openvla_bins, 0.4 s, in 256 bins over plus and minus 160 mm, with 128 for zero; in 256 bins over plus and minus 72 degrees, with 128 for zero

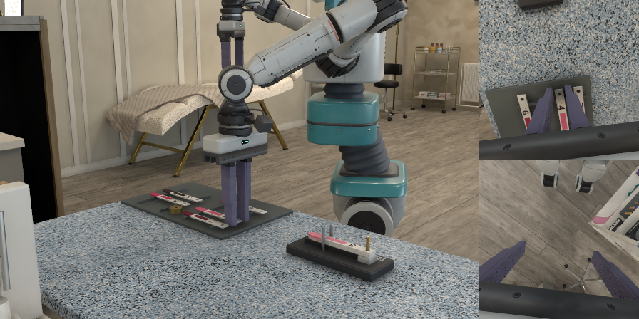R -19 -248 1680, 1 97 23, -26 23 -94, 128. L -6 111 1082, 1 97 24, -70 18 -69, 23. Camera 387, -1 -97 -23

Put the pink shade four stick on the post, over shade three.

128 128 128 128 128 128 255 128 123 127 128 128 128 23
